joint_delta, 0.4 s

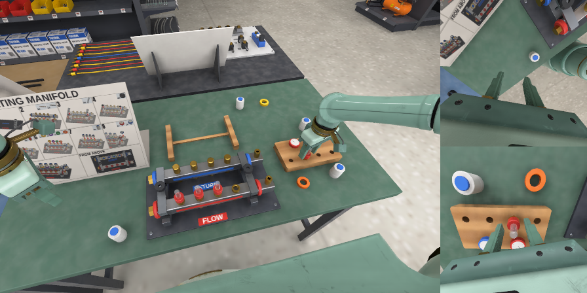R joints 74 60 -104 84 102 -70 32, 437 -413 59, 0 0 -100, -25 97 0, 43. L joints 88 68 -95 122 114 -100 -149, 372 304 221, 0 0 -100, -82 -58 0, 41. Torso joints 451. Base. Camera 106 -17 631, 59 -14 -79, -23 -97 0

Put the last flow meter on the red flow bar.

R489495501491491514495457 L500500500500500500500500 B500500500
